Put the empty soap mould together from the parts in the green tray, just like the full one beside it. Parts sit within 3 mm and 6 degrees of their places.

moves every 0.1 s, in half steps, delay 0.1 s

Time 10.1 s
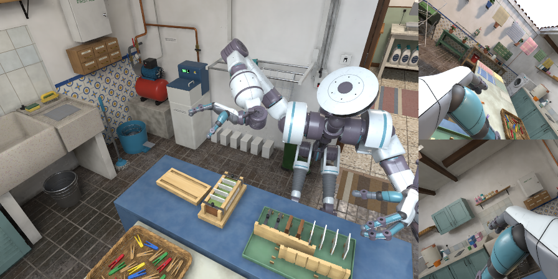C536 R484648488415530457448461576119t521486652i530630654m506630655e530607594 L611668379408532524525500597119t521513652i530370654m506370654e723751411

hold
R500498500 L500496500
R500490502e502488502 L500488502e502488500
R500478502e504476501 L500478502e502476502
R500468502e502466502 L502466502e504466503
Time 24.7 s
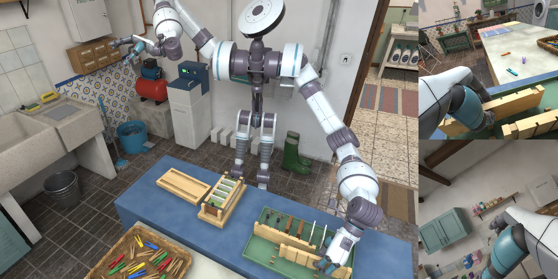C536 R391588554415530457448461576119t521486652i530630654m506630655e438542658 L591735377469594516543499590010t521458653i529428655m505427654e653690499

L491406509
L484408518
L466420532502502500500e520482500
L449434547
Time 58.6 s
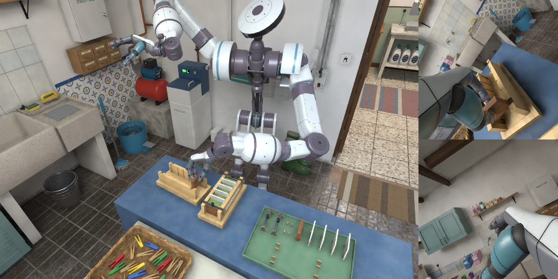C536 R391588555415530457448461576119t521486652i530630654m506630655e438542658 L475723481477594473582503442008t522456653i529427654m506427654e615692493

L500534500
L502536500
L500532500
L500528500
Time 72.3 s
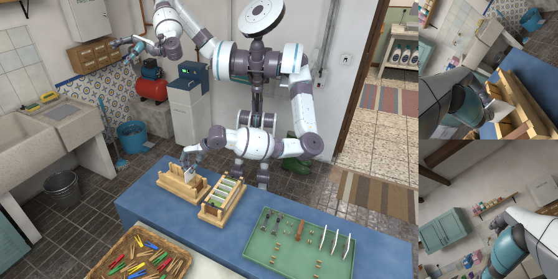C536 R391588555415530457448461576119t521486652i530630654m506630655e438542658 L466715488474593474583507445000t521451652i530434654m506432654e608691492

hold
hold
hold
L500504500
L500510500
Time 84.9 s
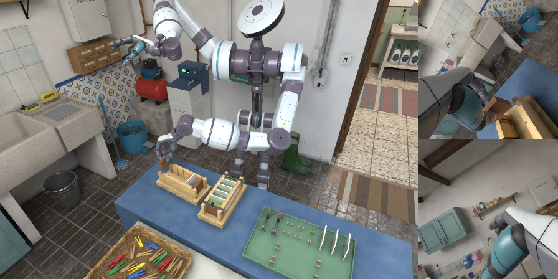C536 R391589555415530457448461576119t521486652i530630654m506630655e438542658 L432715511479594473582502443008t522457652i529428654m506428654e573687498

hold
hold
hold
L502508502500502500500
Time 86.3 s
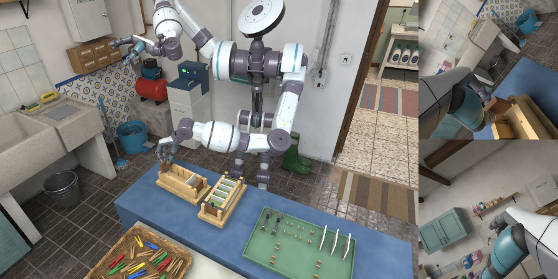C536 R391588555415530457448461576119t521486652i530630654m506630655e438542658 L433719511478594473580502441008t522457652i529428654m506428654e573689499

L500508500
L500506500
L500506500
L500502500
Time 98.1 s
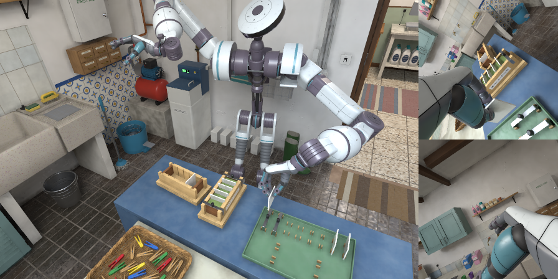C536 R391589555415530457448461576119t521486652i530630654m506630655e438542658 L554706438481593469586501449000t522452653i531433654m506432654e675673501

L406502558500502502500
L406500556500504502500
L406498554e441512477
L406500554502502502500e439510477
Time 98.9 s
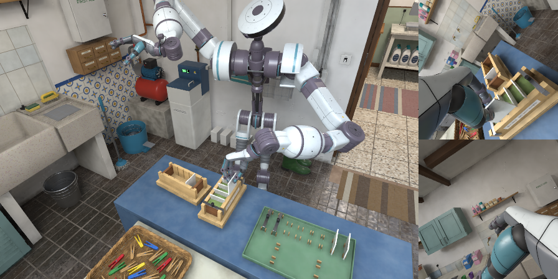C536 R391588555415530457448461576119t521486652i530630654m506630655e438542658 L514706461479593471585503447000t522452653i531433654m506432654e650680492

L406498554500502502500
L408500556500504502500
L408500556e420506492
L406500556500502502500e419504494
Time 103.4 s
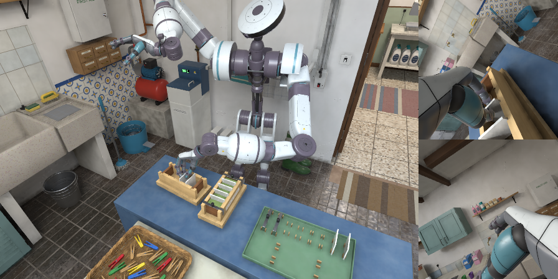C536 R391588555415530457448461576119t521486652i530630654m506630655e438542658 L458730493475593472581505442000t522452653i531433654m506433654e602695495

L500504500
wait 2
Lt501489496i499507497m500504498
Lt501500500i500501500m500501500
Lt500501500i500499500m500499500
hold
L500504500t500500499i500499500m500499500
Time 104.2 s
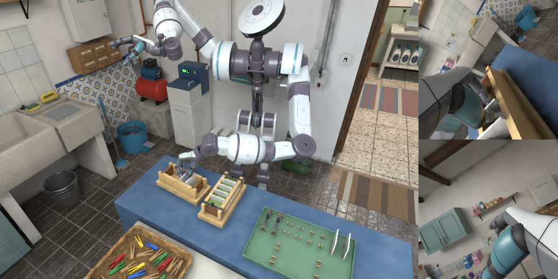C536 R391588555415530457448461576119t521486652i530630654m506630655e438542658 L458730493474593472581505442001t522454653i531432655m506432655e602696496

Lt500501500i500499500m500498500
Lt500502500i500497500m500497500
hold
hold
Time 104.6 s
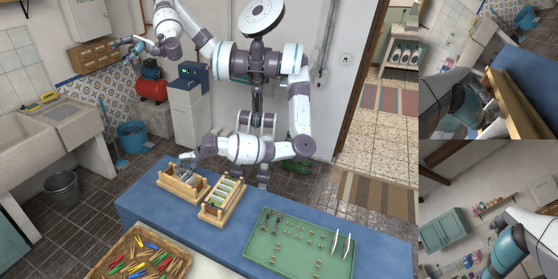C536 R391588555415530457448461576119t521486652i530630654m506630655e438542658 L458731493475593472581505442004t521455653i531431655m506430654e602696496

Li500498500m500499500
L500490500m500499500
L500472500i499499500
L504448498t500501500
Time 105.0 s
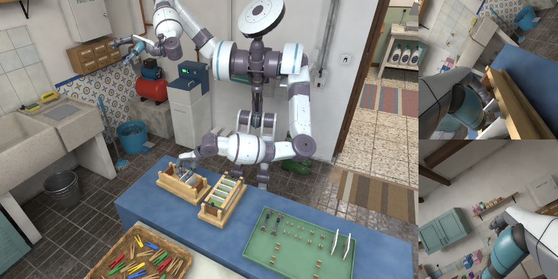C536 R391588555415530457448461576119t521486652i530630654m506630655e438542658 L458730494475593472581505442007t521456653i531428655m506428655e602696496

L515428490e509464477
L538430477500498500500e531462474
L566454462
L587482451502498498500
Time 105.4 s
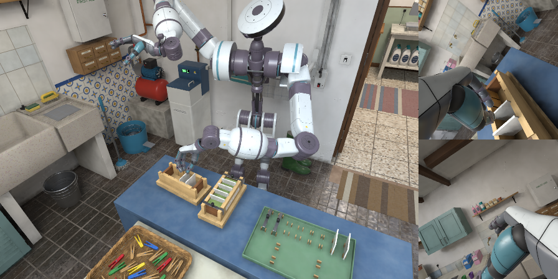C536 R391588555415530457448461576119t521486652i530630654m506630655e438542658 L461717491474592472582505442009t521457653i530428655m506427655e604689491

L596494442
L598498442500498498500
L598502444
L596502444500498498500
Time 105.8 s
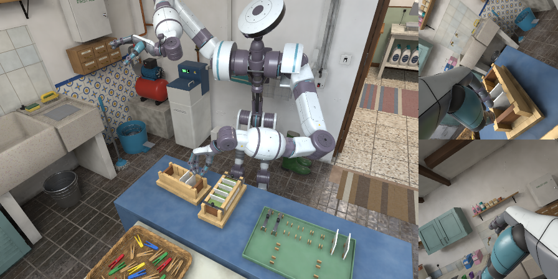C536 R392588554415530457448461576119t521486652i530630654m506630655e438542658 L480715480475593472582505444009t521457653i530428655m506427655e622687490

L596502444
L598500444500498498500
L598502444500496498500e582480510
L598500442e578476511
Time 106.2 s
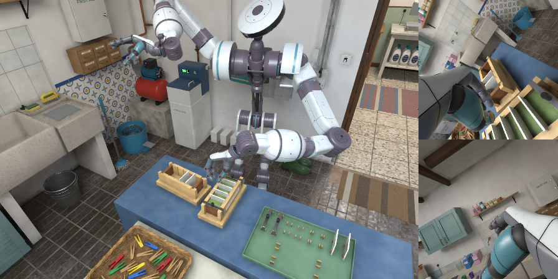C536 R391588555415530457448461576119t521486652i530630654m506630655e438542658 L501715469476593471583504444009t521457653i530428655m506427655e640685492

L596500442
L596502444502498498500
L596502444
L596500444500498498500
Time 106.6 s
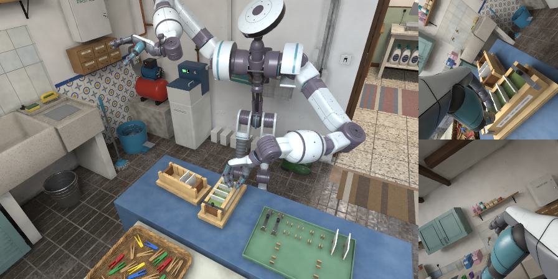C536 R391588555415530457448461576119t521486652i530630654m506630655e438542658 L521715457477593471584504446009t521457653i530428655m506427655e656682495

L596500444500496498500
L596500444e557476517
L598502444500498498500e555474517
L598500444500498498500
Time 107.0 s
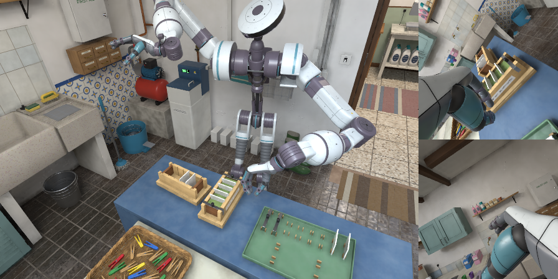C536 R391588555415530457448461576119t521486652i530630654m506630655e438542658 L539715447478593470585503448009t521457653i530428655m506427655e669678500

L596500444500498498500
L596502444500498498500
L596502444500498496500
L596500442500496496500e532478514
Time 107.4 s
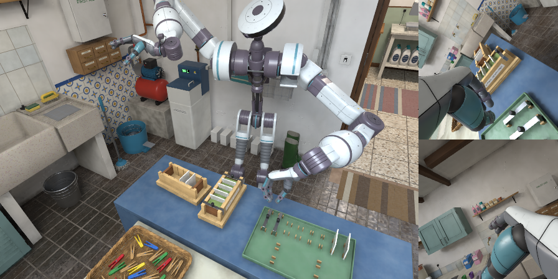C536 R391588555415530457448461576119t521486652i530630654m506630655e438542658 L562715434479593470586502448009t521457653i530428655m506427655e679674504

L596498444e530478512
L598500444e526480511
L596502444500498498500e519486508
L596500442498496498500e517484506
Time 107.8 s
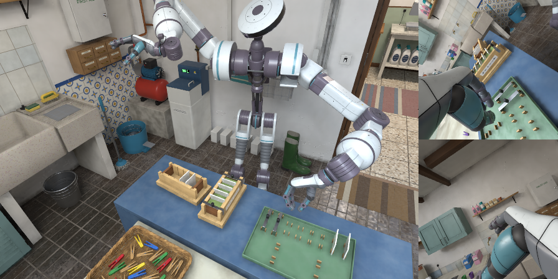C536 R391588555415530457448461576119t521486652i530630654m506630655e438542658 L583715423481593470586502450009t521457653i530428655m506427655e685670507

L596500444e512486503
L596502444e506486499
L594504446500498496500
L581518454500496496500
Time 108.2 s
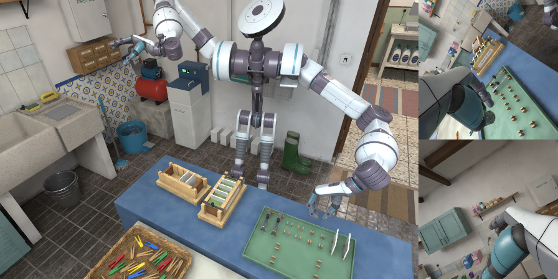C536 R391588555415530457448461576119t521486652i530630654m506630655e438542658 L603715411481593469587501451009t521457653i530428655m506427655e687668508

L560544464
L536556478
L515550490
L504534498
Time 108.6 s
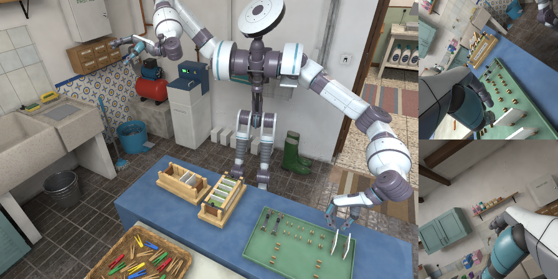C536 R391588555415530457448461576119t521486652i530630654m506630655e438542658 L617722403482593469588501452009t521457653i530428655m506427655e686669507

L500516500
hold
hold
hold
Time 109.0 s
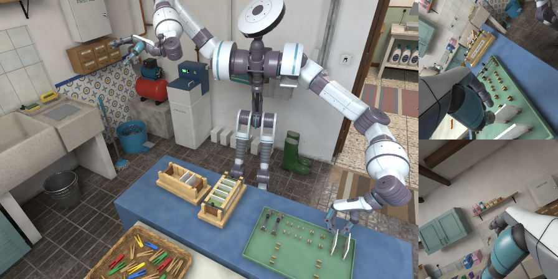C536 R391588555415530457448461576119t521486652i530630654m506630655e438542658 L617727403483593468588500452009t521457653i530428655m506427655e685670507

L500516496t500502500i500498500m500498500
L497530494500502500500
L498538496
L498532496
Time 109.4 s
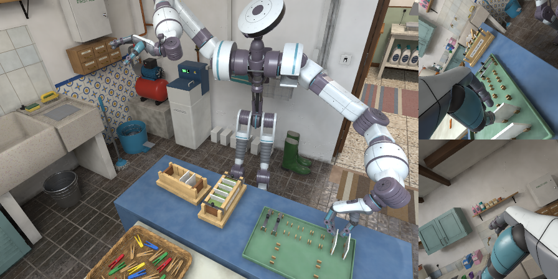C536 R391588555415530457448461576119t521486652i530630654m506630655e438542658 L617730403483593468588500452011t521458653i530426655m506426655e684672507

L500528498e498504498
L500524500e500502500
L502514502
hold
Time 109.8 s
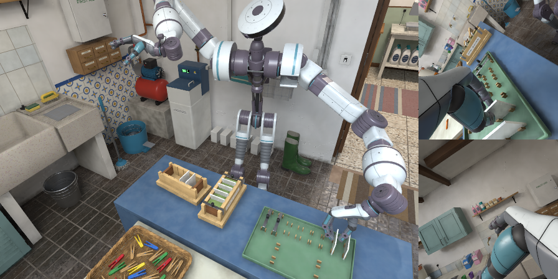C536 R391589555415530457448461576119t521486652i530630654m506630655e438542658 L617736402483593469587500452013t521459653i530426655m506426655e683673506

hold
hold
Lt500497500i500503500m500504500
Lt500496500i500505500m500505500
Li500505500m500505500
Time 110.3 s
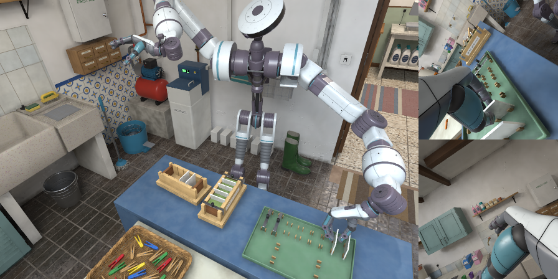C536 R391588555415530457448461576119t521486652i530630654m506630655e438542658 L617737402483593468587500452010t521458653i530427655m506427655e683673507

Lt500496500i500505500m500505500
Lt500497500i500505500m500505500
Lt500497501i500505500m500505500
Lt501496499i500503499m500501499
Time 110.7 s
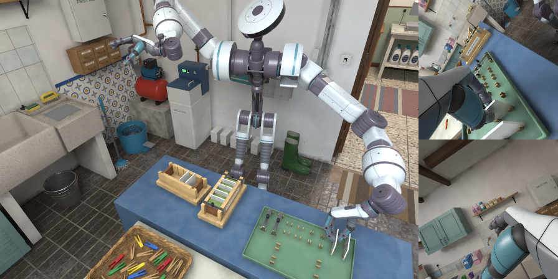C536 R391588555415530457448461576119t521486652i530630654m506630655e438542658 L617736402483593468587500451002t521455653i530433655m506433655e683673507

Lt502487495i500507496m500503497
Lt503478491i499512494m501505496
Lt502478491i499513494m501507496
L500490500i499514494m501508497
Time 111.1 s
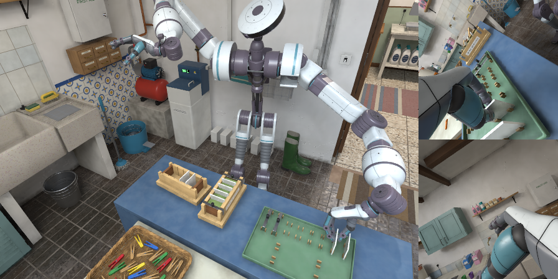C536 R391588555415530457448461576119t521486652i530630654m506630655e438542658 L617737402483593468587500451000t522452652i530433654m506433654e683673507

L500470500
L498444500
L498422502
L493410507
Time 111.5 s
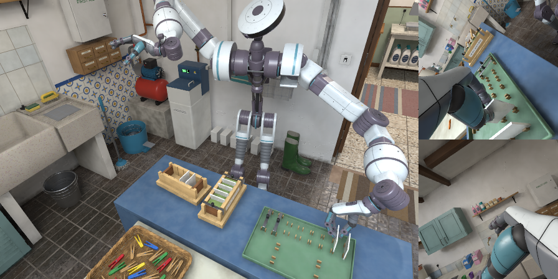C536 R391588555415530457448461576119t521486652i530630654m506630655e438542658 L617729402483593468587500452000t521452652i529433654m506433654e684672506

L481406512e514466498
L461418523e512470499
L438432536
L421458548500502500500
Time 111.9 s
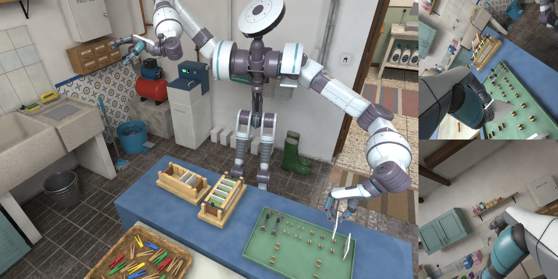C536 R392588555415530457448461576119t521486652i530630654m506630655e438542658 L611710406483593468588499452000t521452652i529433654m506433654e687665506

L410476553
L402492556500502502500e494508497
L400500559502504502500e487510496
L402500558e483512492
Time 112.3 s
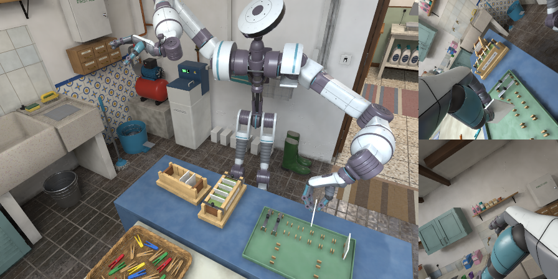C536 R391588555415530457448461576119t521486652i530630654m506630655e438542658 L592706417483593468587499451000t521452652i529433654m506433654e687665506

L402500558500502504500e481516490
L402504558e476518489
L402500558500502502500e470516486
L402496558500504502500e466514484
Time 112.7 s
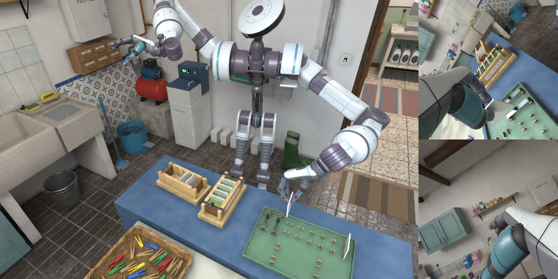C536 R391588555415530457448461576119t521486652i530630654m506630655e438542658 L571706429482593468587500450000t521452652i529433654m506433654e683668504

L401502561e461518481
L400502559e457520479
L400500557500502502500e453518480
L402498558e449516478
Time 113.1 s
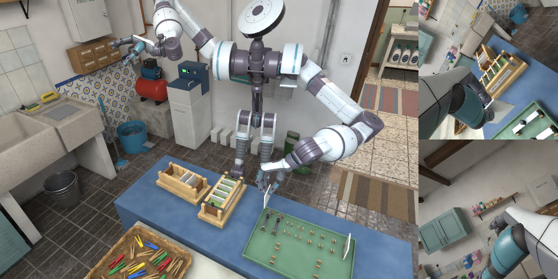C536 R391588555415530457448461576119t521486652i530630654m506630655e438542658 L550706441481593469586500448000t521452652i529433654m506433654e675672500

L402500558500502502500e445518479
L403502560500502502500e441520479
L402500558500504502500e437516480
L402500558e433516478
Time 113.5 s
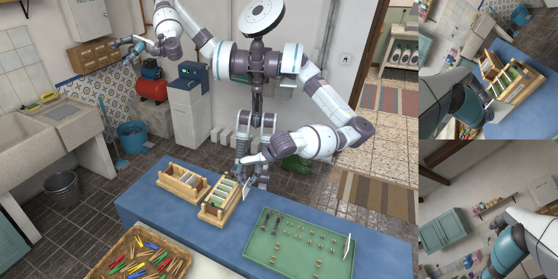C536 R391588555415530457448461576119t521486652i530630654m506630655e438542658 L530706453480593469585500447000t521452652i529433654m506433654e663675495

L402502558500502502500e429518478
L402500558500502502500e425516481
L402500558e421514483
L400498559500502502500e418512486
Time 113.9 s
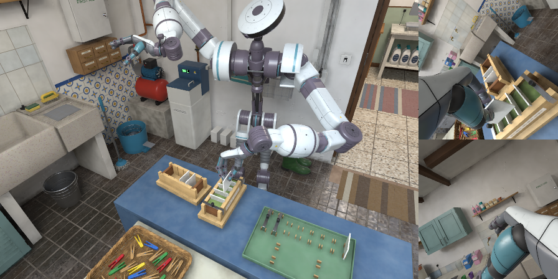C536 R391588555415530457448461576119t521486652i530630654m506630655e438542658 L509707465480593470584501446000t521452652i529433654m506433654e648678491

L403502560
L402498558498502502500
L402500558
L403502560500502502500
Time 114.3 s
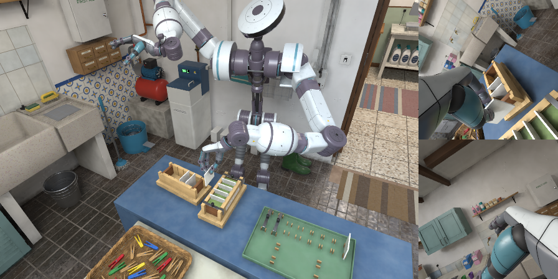C536 R391588555415530457448461576119t521486652i530630654m506630655e438542658 L488707477479593470584501445000t521452652i529433654m506433654e630681488

L402500558500502502500
L402502558500504502500
L402498558
L406500558e410498509
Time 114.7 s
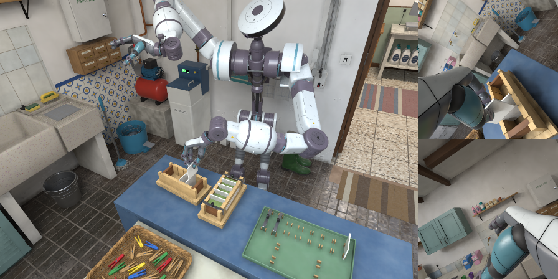C536 R391588555415530457448461576119t521486652i530630654m506630655e438542658 L467707489478593471582502443000t521452652i529433654m506433654e610683488

L410504555e415496510
L428512541498502502500
L459526525
L485526508
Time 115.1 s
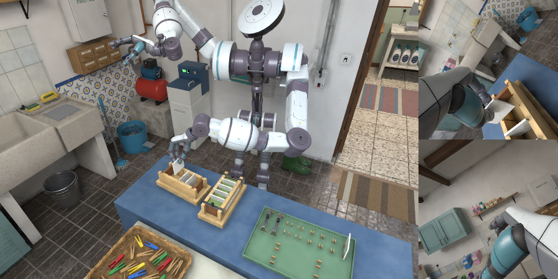C536 R391589555415530457448461576119t521486652i530630654m506630655e438542658 L450709499477593470582502443000t521452652i529433654m506433654e592683490

hold
L502502500
hold
hold
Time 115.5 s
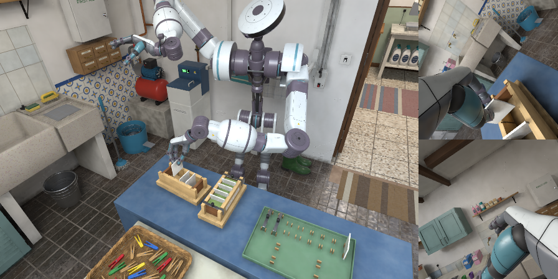C536 R392588555415530457448461576119t521486652i530630654m506630655e438542658 L449711499477593470582502443000t521452652i529433654m506433654e591684491

L502510500502504502500
L506518497502508504500
L506516497502508504500i500514495m500508496
hold
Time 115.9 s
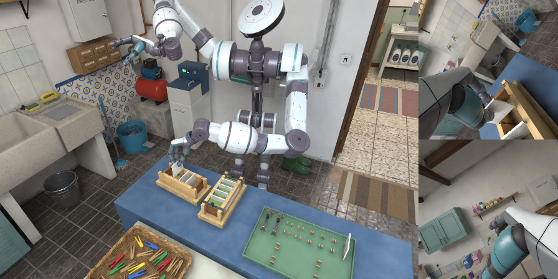C536 R391589555415530457448461576119t521486652i530630654m506630655e438542658 L450714500474593472580504440000t521452652i529433654m506433654e592686492

hold
L500500500
hold
L500504500502500498500
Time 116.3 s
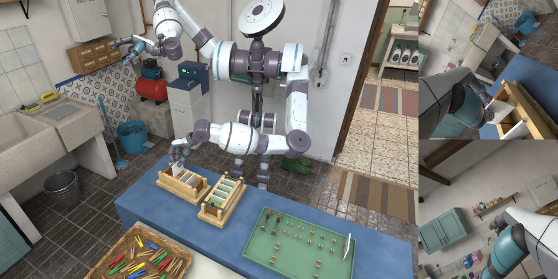C536 R391588555415530457448461576119t521486652i530630654m506630655e438542658 L450714499473592473579505439000t522452652i530434655m506433654e593686492

L500506500504500498500
L500508500
L500506500
L500508500
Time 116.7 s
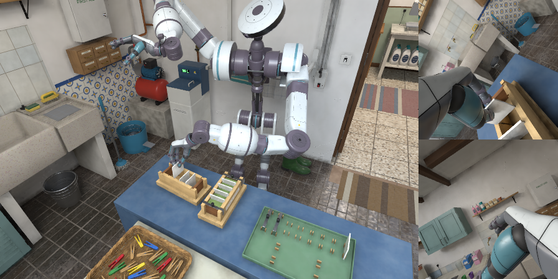C536 R391588555415530457448461576119t521486652i530630654m506630655e438542658 L450715500474593474579505439000t522452652i530434655m506433654e592687492

L500508500
hold
hold
hold
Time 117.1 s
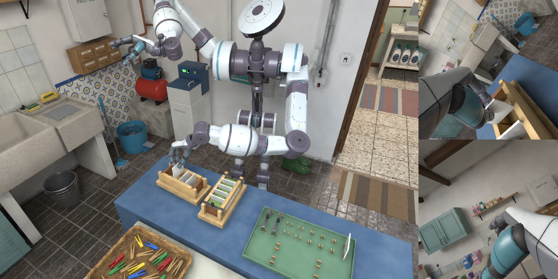C536 R391588555415530457448461576119t521486652i530630654m506630655e438542658 L450716500474593474579505439000t522452652i530434655m506433654e592687492

L498504500502500500500
L498510500502500498500
L498518500
L500522500
L500530500
